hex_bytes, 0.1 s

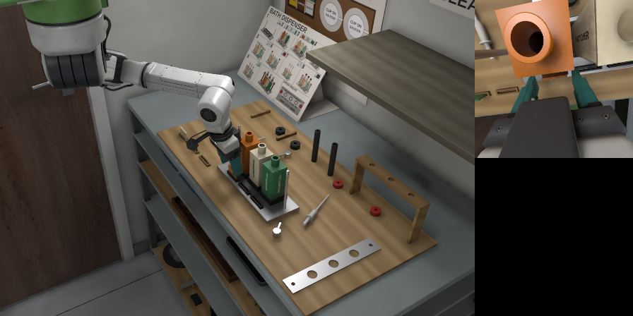R -13 878 1104, 21 97 13, 52 0 -86, 60. Base. Camera 950, 0 61 79, 100 0 0

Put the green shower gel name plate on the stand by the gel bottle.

7F87617B2800800800472800800800
